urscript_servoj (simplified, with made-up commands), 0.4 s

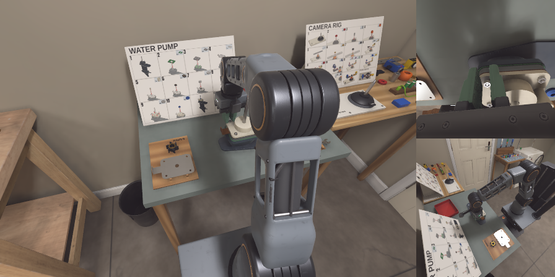R joints 7 21 96 0 63 166, 519 -58 99, 0 1 -100, 12 -99 -1, 15. Torso joints 424. Base. Head -14 49. Camera 16 147 590, 64 -16 -75, -25 -97 0
servoj([0.1273, 0.3685, 1.6733, 0.0063, 1.1036, 2.8895])
rq_move(214)
set_torso([0.424])
set_base([0.000, 0.000, 0.0000])
set_head([-0.2493, 0.8484])

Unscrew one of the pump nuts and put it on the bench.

servoj([0.1291, 0.3656, 1.6777, 0.0051, 1.0930, 2.9755])
rq_move(255)
